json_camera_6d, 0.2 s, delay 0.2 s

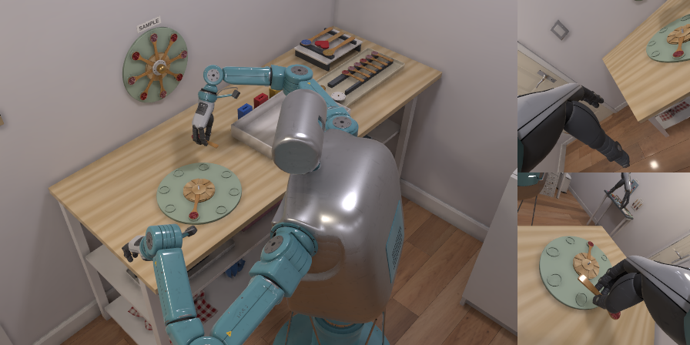R -182 -111 1878, 2 72 69, -48 61 -63, 6, tips 15 36 124, 24 58 126, 6 56 125. L -284 242 1428, 2 73 69, 80 39 -44, 96, tips 15 12 123, 21 -106 124, 4 -106 125. Base. Camera 2120, -2 -73 -68
{"right": {"position": [-0.182, -0.111, 1.878], "rotation": [0.877, 0.316, -0.363, -0.481, 0.613, -0.627], "gripper": 0.006, "thumb": [0.015, 0.036, 0.124], "index": [0.024, 0.058, 0.126], "middle": [0.006, 0.056, 0.125]}, "left": {"position": [-0.284, 0.242, 1.428], "rotation": [0.594, -0.564, 0.574, 0.804, 0.395, -0.444], "gripper": 0.096, "thumb": [0.015, 0.012, 0.123], "index": [0.021, -0.106, 0.124], "middle": [0.004, -0.106, 0.125]}, "base": [0.000, 0.000, 0.000]}

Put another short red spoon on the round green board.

{"right": {"position": [-0.182, -0.111, 1.879], "rotation": [0.876, 0.317, -0.363, -0.481, 0.611, -0.629], "gripper": 0.000, "thumb": [0.017, 0.049, 0.120], "index": [0.023, 0.052, 0.123], "middle": [0.006, 0.049, 0.122]}, "left": {"position": [-0.283, 0.241, 1.429], "rotation": [0.593, -0.562, 0.576, 0.805, 0.394, -0.445], "gripper": 0.096, "thumb": [0.015, 0.012, 0.123], "index": [0.021, -0.106, 0.124], "middle": [0.004, -0.106, 0.125]}, "base": [-0.006, 0.040, 0.075]}
